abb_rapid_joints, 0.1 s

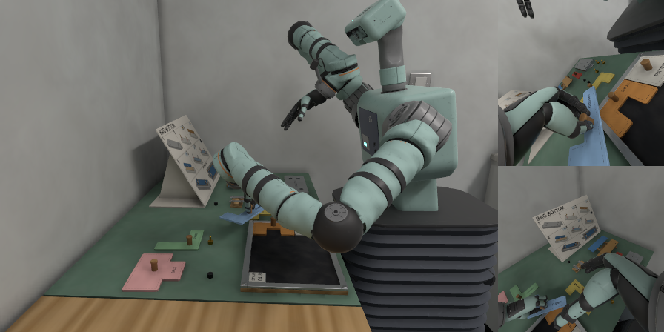R joints 143 42 -81 137 -119 111 -5, 334 -5 302, 52 50 -70, 39 -86 -33, 81, tips 13 -10 103, 18 89 104, 3 90 105. L joints 49 47 -32 104 124 -91 -24, 452 106 82, -1 -17 -99, 16 97 -17, 6, tips 13 -30 104, 21 -49 105, 6 -49 105. Torso joints 203. Base. Camera 403 1002 433, 5 -97 -25, -100 -5 0
T_ROB_R: MoveAbsJ [142.7,41.8,-81.3,137.4,-119.3,111.3,-5.3], vmax, fine, tool0;
T_ROB_R: g_MoveTo 80.6;
T_ROB_R: Set_thumb [12.6,-10.3,103.3];
T_ROB_R: Set_index [17.8,89.0,104.3];
T_ROB_R: Set_middle [3.4,89.6,105.3];
T_ROB_L: MoveAbsJ [49.1,47.0,-31.7,103.7,124.1,-90.8,-23.6], vmax, fine, tool0;
T_ROB_L: g_MoveTo 6.4;
T_ROB_L: Set_thumb [13.4,-30.2,104.3];
T_ROB_L: Set_index [20.7,-49.2,105.0];
T_ROB_L: Set_middle [5.6,-49.1,104.6];
Set_torso [202.7];
Set_base [0.0,0.0,0.0];

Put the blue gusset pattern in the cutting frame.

T_ROB_L: MoveAbsJ [50.0,48.0,-33.2,103.5,131.5,-96.7,-28.7], vmax, fine, tool0;
T_ROB_L: g_MoveTo 0.0;
T_ROB_L: Set_thumb [14.7,-40.9,100.6];
T_ROB_L: Set_index [19.2,-43.9,103.2];
T_ROB_L: Set_middle [5.3,-44.3,102.7];
Set_base [0.0,0.2,0.0];
